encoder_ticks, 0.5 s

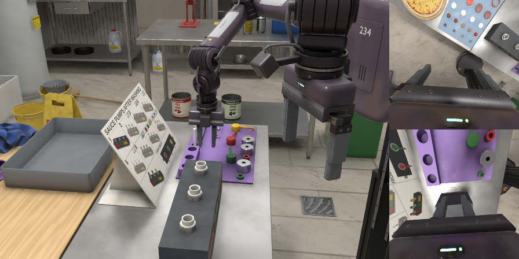R joints 98 72 -124 111 -64 -7 63, 386 -347 955, 0 0 -100, -90 44 0, 32. L joints -19 139 27 99 -81 45 123, 456 343 1298, 0 0 -100, 0 -100 0, 110. Torso joints 862. Base. Camera 774 817 1601, -26 -86 -44, -96 29 -2
3158,2865,639,3312,1320,1967,2768,32,1837,3632,2358,3174,1129,2562,3449,110,862,0,0,2048

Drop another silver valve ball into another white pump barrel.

3129,3073,631,3246,1350,1962,2500,32,1835,3633,2358,3172,1130,2562,3449,110,862,0,0,2048
